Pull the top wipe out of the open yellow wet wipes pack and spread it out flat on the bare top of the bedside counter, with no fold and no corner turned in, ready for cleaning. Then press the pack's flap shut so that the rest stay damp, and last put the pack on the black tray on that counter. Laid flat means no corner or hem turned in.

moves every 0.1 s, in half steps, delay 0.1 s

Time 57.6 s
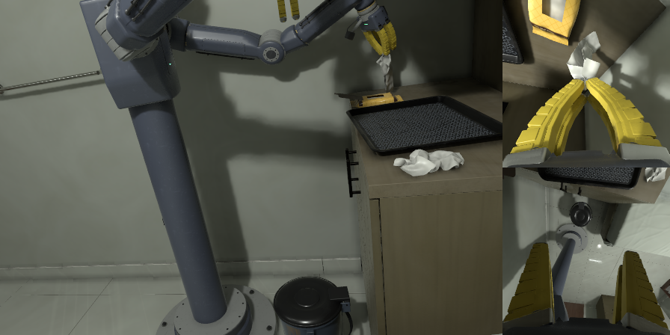C522 R527503498500600500490500400110e497465420 L619543583545589511474501597000e521524610

L545458507503532488500
L541458507501530488500
L533466506501524490500
L525476503501516492500
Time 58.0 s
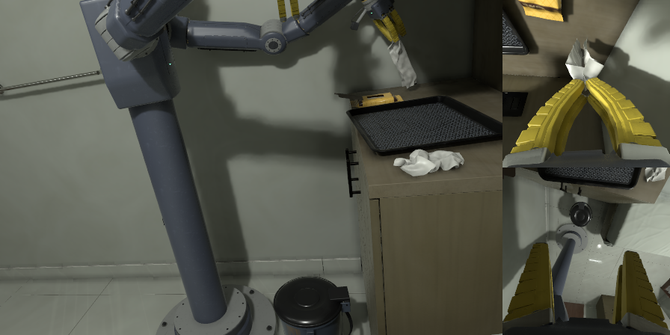C522 R527503498500600500490500400110e497465420 L628535584553585503495500600000e523518614

L512486501499508494500
L504496502500504498500
L500502500
hold
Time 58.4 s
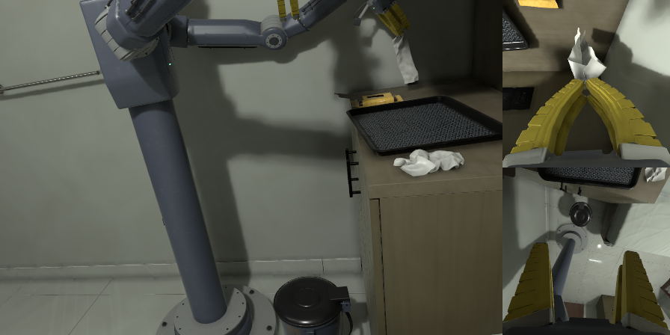C522 R527503498500600500490500400110e497465420 L631532585556583499503500600000e524515615

hold
L500500500
hold
hold
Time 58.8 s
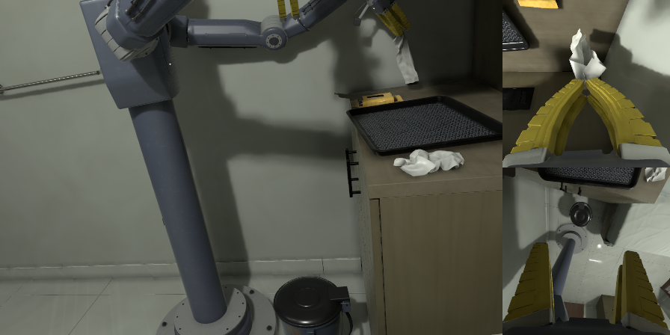C522 R527503498500600500490500400110e497465420 L631532585556583499503500600000e524515615

hold
hold
hold
hold
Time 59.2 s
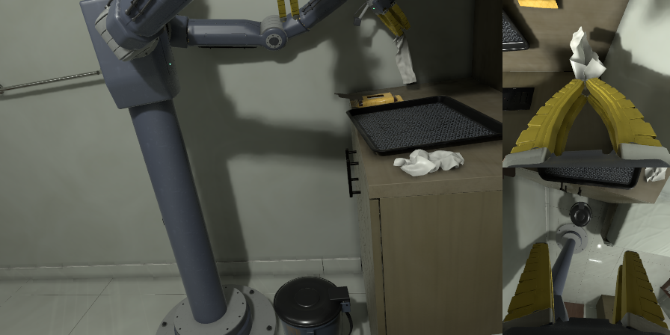C522 R527503498500600500490500400110e497465420 L631532585556583499503500600000e524515615

hold
hold
hold
hold
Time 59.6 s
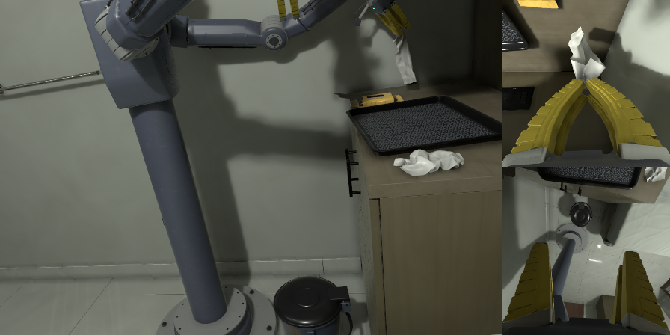C522 R527503498500600500490500400110e497465420 L631532585556583499503500600000e524515615

hold
hold
hold
hold
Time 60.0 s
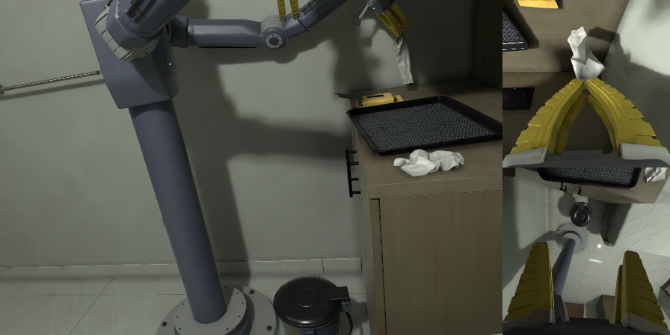C522 R527503498500600500490500400110e497465420 L631532585556583499503500600000e524515615

hold
hold
hold
hold
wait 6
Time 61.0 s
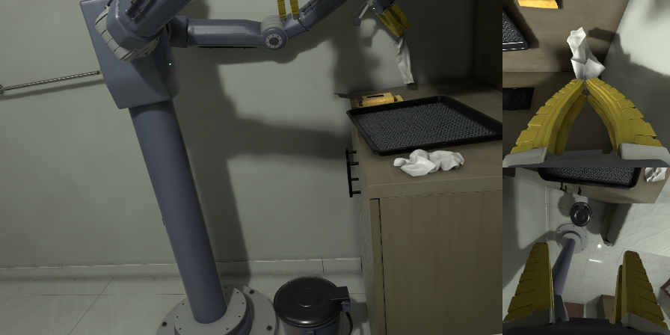C522 R527503498500600500490500400110e497465420 L631532585556583499503500600000e524515615

hold
hold
hold
hold
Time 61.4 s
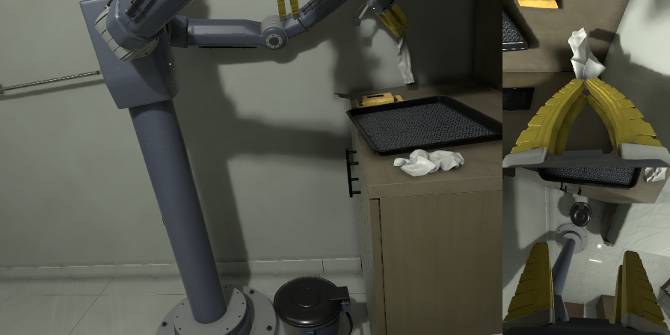C522 R527503498500600500490500400110e497465420 L631532585556583499503500600000e524515615

hold
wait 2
Le499506490
Le497512476
Le494514470
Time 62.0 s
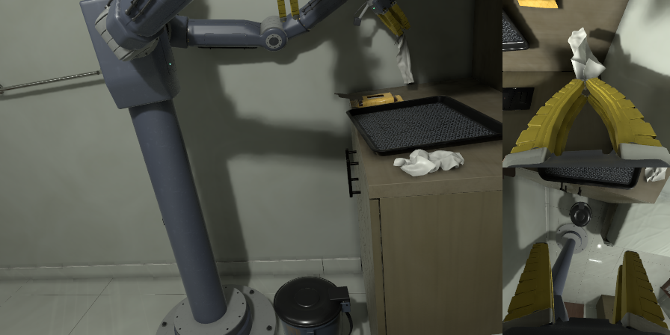C522 R527503498500600500490500400110e497465420 L631532585556583498503500600000e523516613

Le494512468
Le494512468
Le494510470
hold
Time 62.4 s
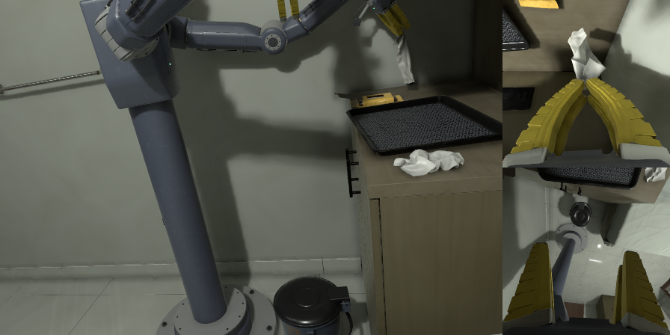C522 R527503498500600500490500400110e497465420 L631532585556583498503500600000e522519606

hold
hold
L498500484
L494500466
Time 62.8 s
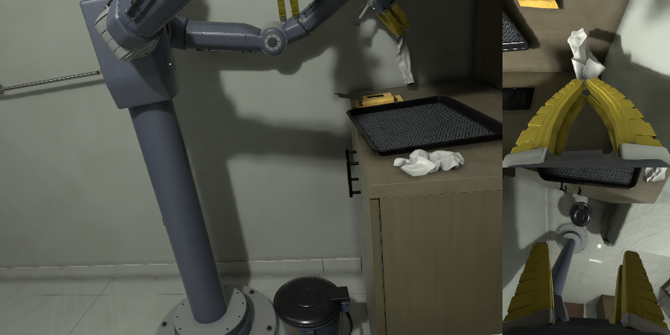C522 R527503498500600500490500400110e497465420 L631532584556583499503500600000e522519605

L491498459
L492500463502502500500
L495500478512518501500
L499500494526540499500
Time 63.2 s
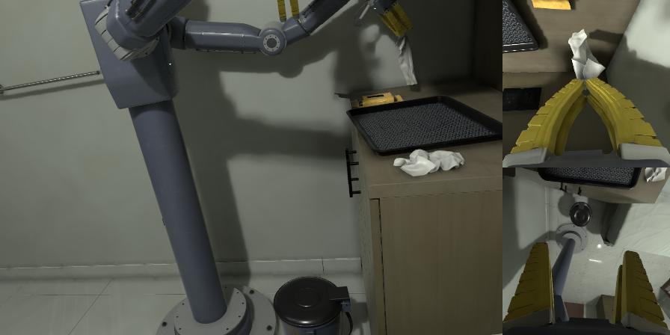C522 R527503498500600500490500400110e497465420 L629532576556583499505498600000e521519601

L500500500540562499500
L500500500552580500500
L500500500558586499500
L500500502558588497500
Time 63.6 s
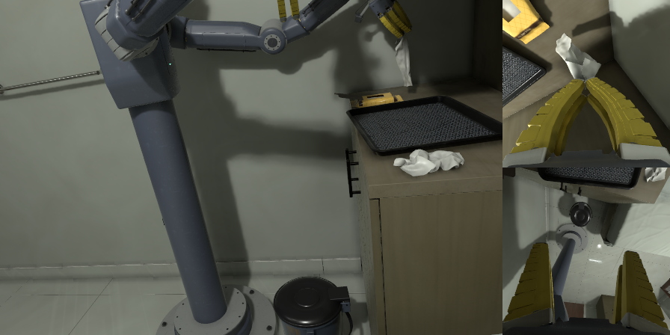C522 R527503498500600500490500400110e497465420 L629532576556583499558462572000e523517606

L500500500558588499500
L500500500558588499500
L500500500558588499500
L500500500556586499500
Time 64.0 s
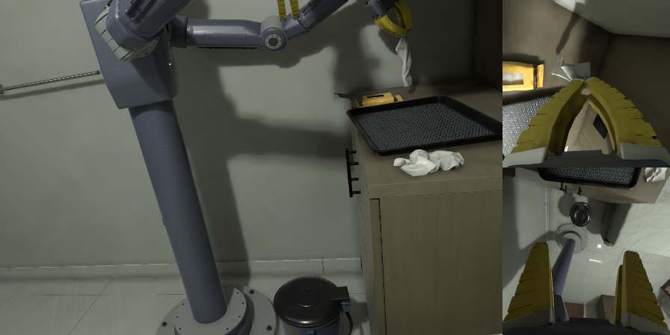C522 R527503498500600500490500400110e497465420 L629532576556583499583444500000e523515610

L500500500552578500500
L500500500546570499500
L500500500534554498500
L500500502522536499500
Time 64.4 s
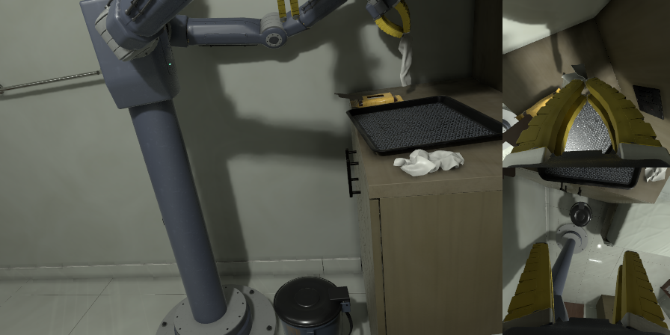C522 R527503498500600500490500400110e497465420 L629532576556583499567454442000e524513613

L500500502512518501500
hold
L500500498
hold
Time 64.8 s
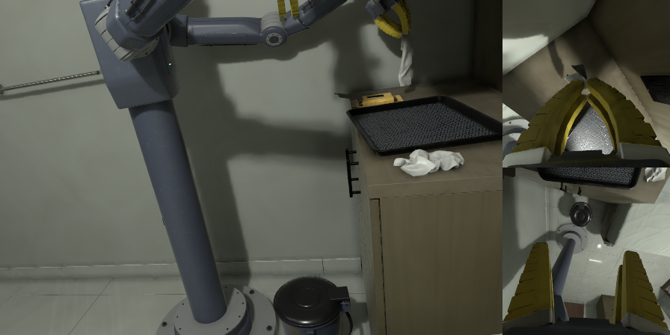C522 R527503498500600500490500400110e497465420 L629532576556583499562458434000e524512614

hold
hold
hold
hold
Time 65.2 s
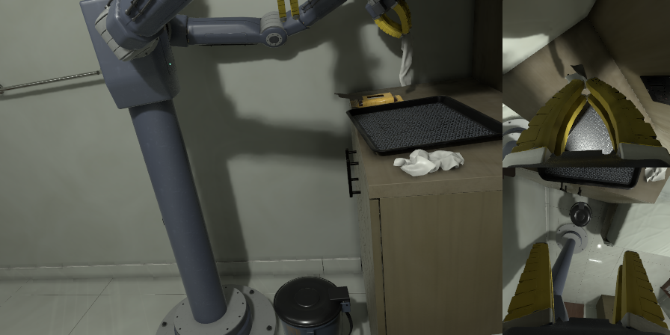C522 R527503498500600500490500400110e497465420 L629532576556583499562458434000e524512614

hold
hold
hold
hold
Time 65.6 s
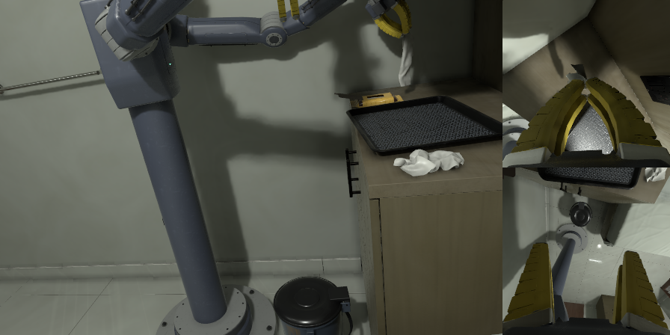C522 R527503498500600500490500400110e497465420 L629532576555583499562458434000e524512614

hold
hold
hold
hold
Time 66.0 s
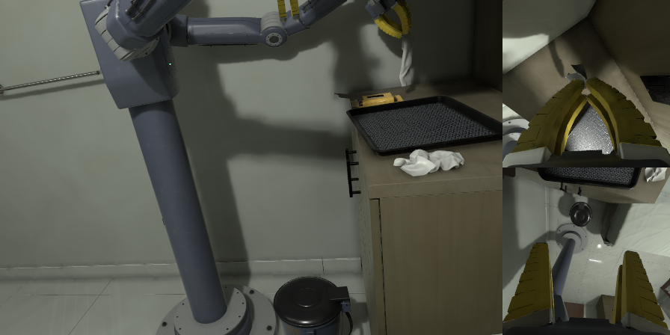C522 R527503498500600500490500400110e497465420 L629532576555583499562458434000e524512614

hold
hold
hold
hold
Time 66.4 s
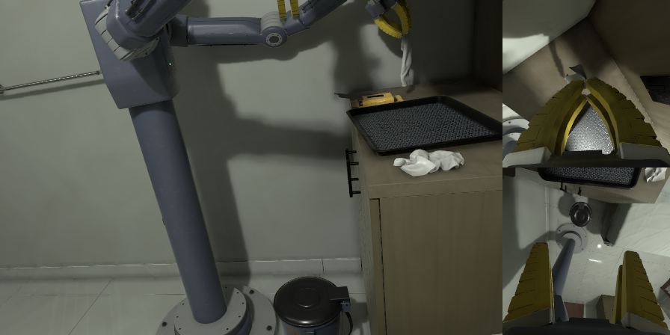C522 R527503498500600500490500400110e497465420 L629532576555583499562458434000e524512614

hold
hold
hold
hold
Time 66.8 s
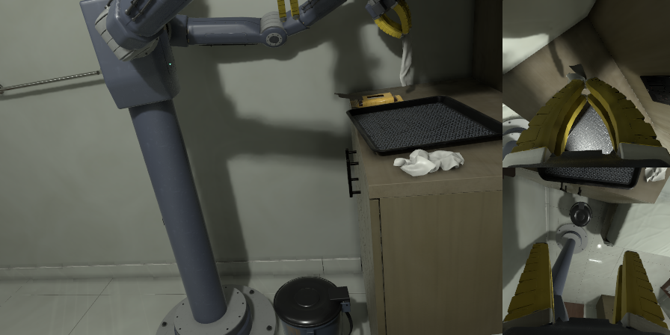C522 R527503498500600500490500400110e497465420 L629532576555583499562458434000e524512614

hold
hold
hold
hold
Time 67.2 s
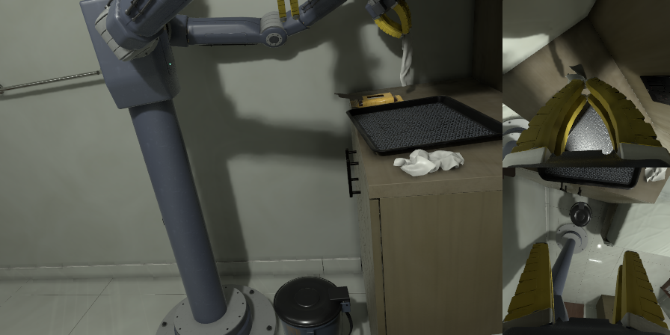C522 R527503498500600500490500400110e497465420 L629532576555583499562458434000e524512614

hold
hold
hold
hold
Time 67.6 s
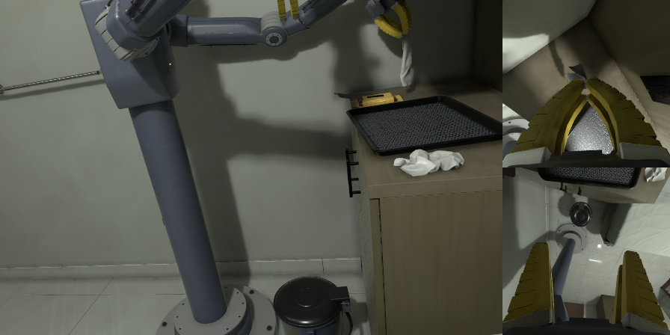C522 R527503498500600500490500400110e497465420 L629532576555583499562458434000e524512614

hold
hold
hold
hold
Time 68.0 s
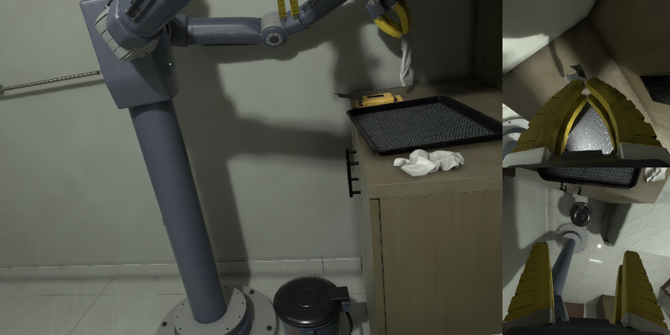C522 R527503498500600500490500400110e497465420 L629532576555583499562458434000e524512614

hold
hold
hold
hold
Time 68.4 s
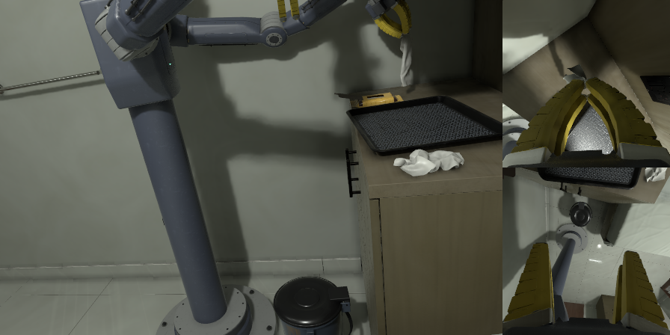C522 R527503498500600500490500400110e497465420 L629532576555583499562458434000e524512614

hold
hold
hold
hold
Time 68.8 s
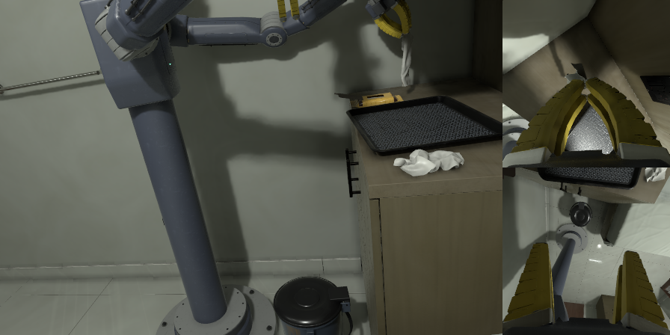C522 R527503498500600500490500400110e497465420 L629532576555583499562458434000e524512614

Le499508492
Le495516478
Le494520470
Le494518468
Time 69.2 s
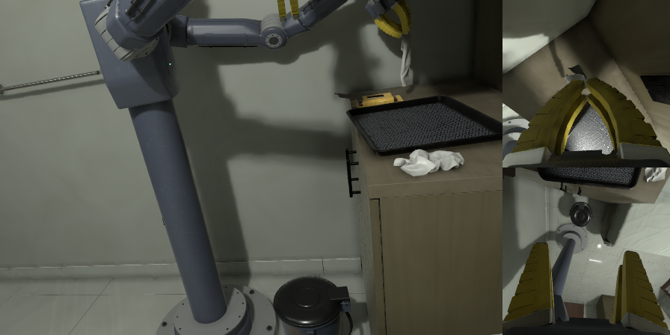C522 R527503498500600500490500400110e497465420 L629532576555583498562457434000e524514612

L500500500e494516466
Le494514466
Le492512467
Le492510471
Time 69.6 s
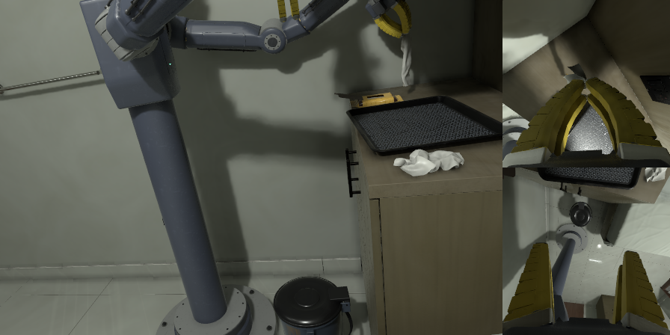C522 R527503498500600500490500400110e497465420 L629532576555583498562457434000e522518603

hold
hold
hold
L500500502506504499500
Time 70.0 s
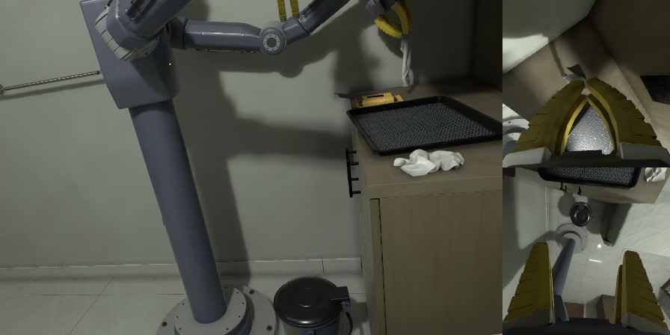C522 R527503498500600500490500400110e497465420 L629532576555583499562457434000e522518601

L500502504510510501500
L501504508516516502500
L501504510520522502500
L501506510522524501500
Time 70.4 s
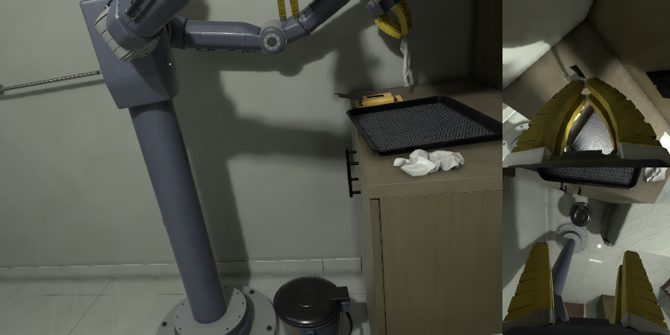C522 R527503498500600500490500400110e497465420 L629533578555584502554466423000e522517602

L501506510525524503500
L503506510527526503500
L503504510524526501500
L501504512524526501500
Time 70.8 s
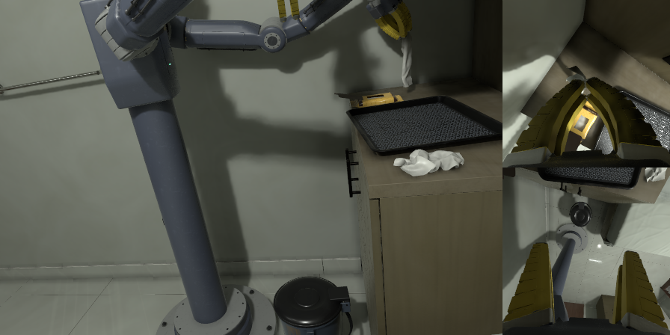C522 R527503498500600500490500400110e497465420 L630534580554584507538483409000e522516604

L501504510527526503500
L501506510527524503500
L501504510524524501500
L501504512522524501500
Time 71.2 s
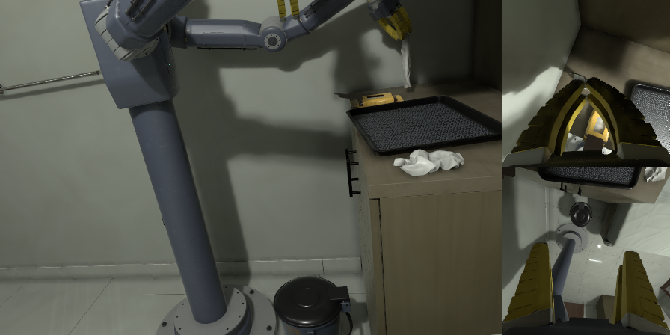C522 R527503498500600500490500400110e497465420 L630535582555582513520503402000e523516605

L501504510522522501500
L501504506518518502500
L500504504512514503500
L502502504
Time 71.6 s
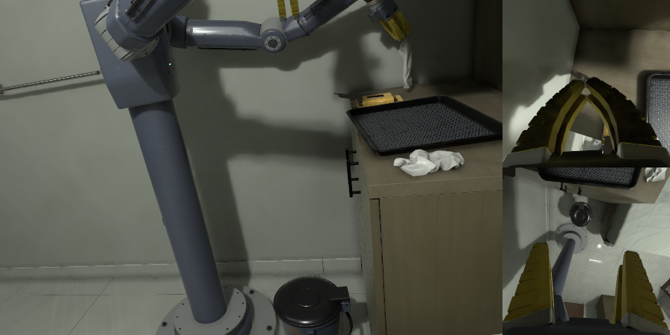C522 R527503498500600500490500400110e497465420 L630536583556581516506516401000e523517606

hold
hold
hold
hold
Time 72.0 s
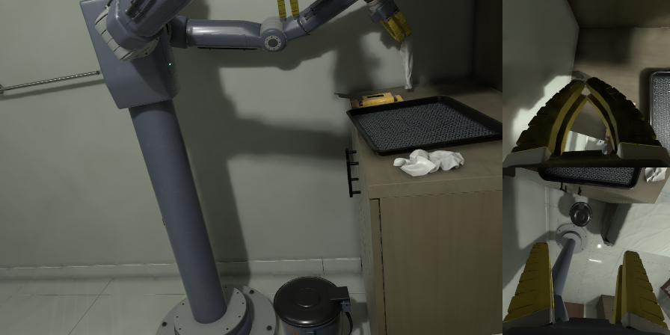C522 R527503498500600500490500400110e497465420 L631536584556581516505517402000e523516607

hold
hold
hold
hold
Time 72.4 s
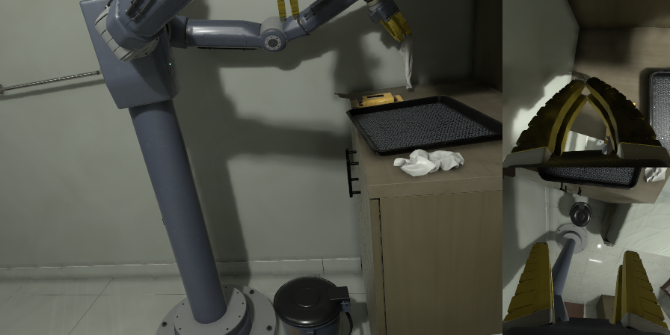C522 R527503498500600500490500400110e497465420 L631536584556581516505517402000e523516607

hold
hold
hold
hold
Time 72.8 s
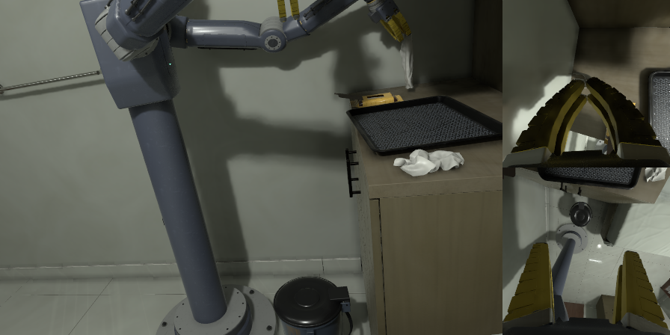C522 R527503498500600500490500400110e497465420 L631536584556581516505517402000e523516607

hold
hold
hold
hold
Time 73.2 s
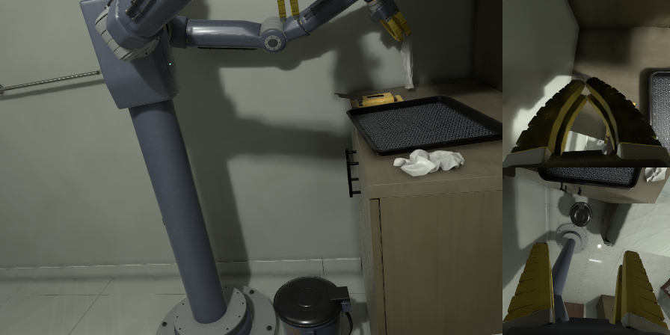C522 R527503498500600500490500400110e497465420 L631536584556581516505517402000e523516607

hold
hold
hold
hold
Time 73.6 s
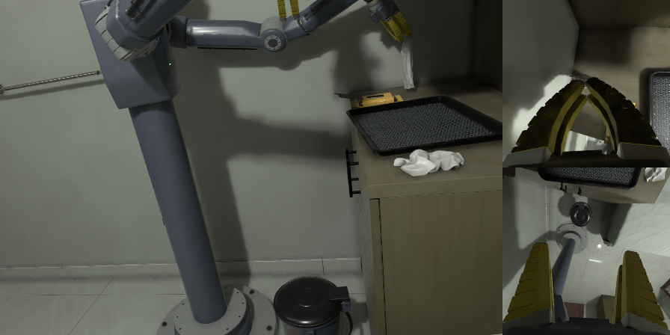C522 R527503498500600500490500400110e497465420 L631536584556581516505517402000e523516607

hold
hold
hold
hold
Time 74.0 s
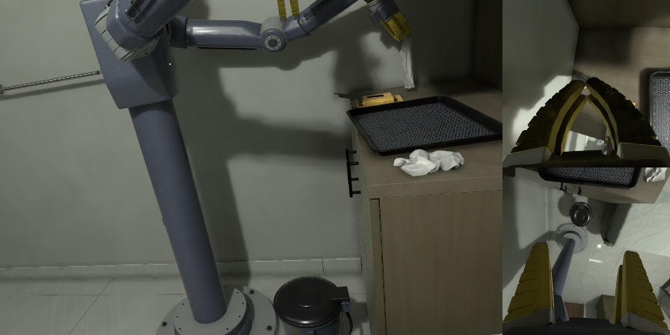C522 R527503498500600500490500400110e497465420 L631536584556581516505517402000e523516607

hold
hold
hold
hold
